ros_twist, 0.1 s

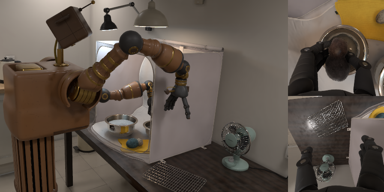R 508 -450 362, 0 0 -100, 0 100 0, 126, tips 0 -75 145, 23 74 147, 0 74 147, -23 74 147. L 728 -24 154, 6 -48 -88, -90 36 -26, 30, tips 0 27 145, 23 -21 147, 0 -21 147, -23 -22 147. Camera -424 -1406 816, 57 77 -28, 81 -58 6

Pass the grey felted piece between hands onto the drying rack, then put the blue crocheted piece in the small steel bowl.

right_twist: {linear: {x: 0.000, y: 0.000, z: 0.000}, angular: {x: 0.00, y: 0.00, z: 0.00}}
right_gripper: {position: 0.126}
right_thumb: {thumb_x: 0.000, thumb_y: 0.000, thumb_z: 0.000}
right_index: {index_x: 0.000, index_y: 0.000, index_z: 0.000}
right_middle: {middle_x: 0.000, middle_y: 0.000, middle_z: 0.000}
right_ring: {ring_x: 0.000, ring_y: 0.000, ring_z: 0.000}
left_twist: {linear: {x: 0.000, y: 0.000, z: 0.000}, angular: {x: 0.00, y: 0.00, z: 0.00}}
left_gripper: {position: 0.011}
left_thumb: {thumb_x: 0.000, thumb_y: -0.030, thumb_z: -0.015}
left_index: {index_x: 0.000, index_y: 0.015, index_z: -0.009}
left_middle: {middle_x: 0.000, middle_y: 0.012, middle_z: -0.005}
left_ring: {ring_x: 0.000, ring_y: 0.016, ring_z: -0.005}
